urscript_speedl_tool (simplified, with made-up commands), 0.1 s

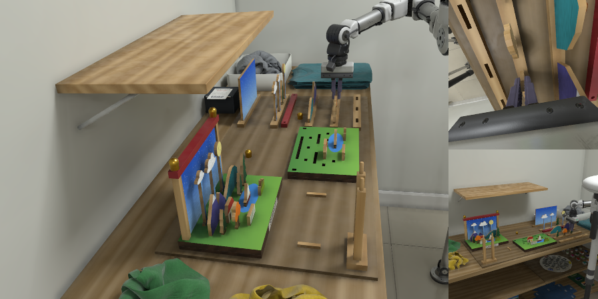R 364 571 1482, -1 100 -1, -96 0 27, 7. Base. Camera 635, -4 45 89, 100 9 0

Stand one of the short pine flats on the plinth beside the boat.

speedl(in_tool([0.001, 0.000, -0.077, 0.00, 0.00, 0.00]), a=5)
rq_move(255)
set_base([0.000, 0.000, 0.00])
